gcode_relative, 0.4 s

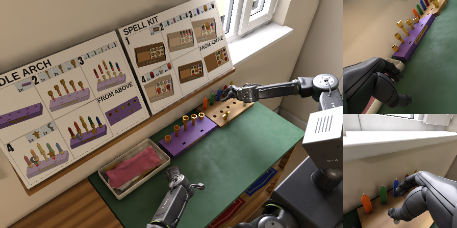R 641 -289 129, 50 31 -81, 53 -85 1, 34, tips 13 16 105, 20 63 105, 6 63 105, -8 34 55, -18 33 50. L 467 186 69, 15 -8 -99, -88 45 -17, 38, tips 13 -14 105, 18 -64 105, 3 -64 105, -10 -65 102, -23 -67 92. Base. Camera 19 597 1091, 53 -45 -72, -65 -76 0

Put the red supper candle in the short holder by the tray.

T1 G91 G1 X4.1 Y-30.1 Z0.3 A2.2 B-3.8 C-10.1 S31.2
T1 M100 (thumb) 0.1 0.9 0.0
T1 M100 (index) 0.0 -1.5 0.0
T1 M100 (middle) 0.3 -1.3 0.5
T1 M100 (little) -0.2 -1.1 0.0
T2 G91 G1 X0.0 Y0.0 Z0.0 A0.0 B0.0 C0.0 S37.7
